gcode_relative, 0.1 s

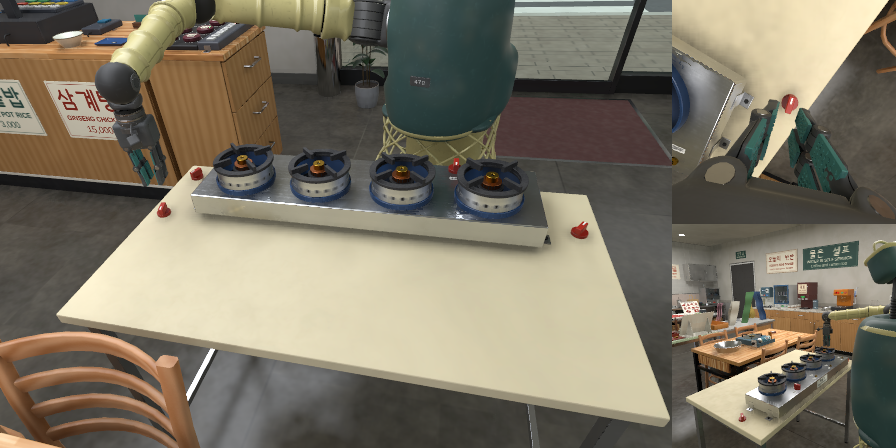R 817 -466 123, -2 0 -100, 50 -87 -1, 25. Base. Camera 1388 394 665, -67 -40 -62, -47 88 -6

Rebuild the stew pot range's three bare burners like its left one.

G91 G1 X1.8 Y-2.1 Z-11.1 A-0.1 B0.2 C0.1 S24.7
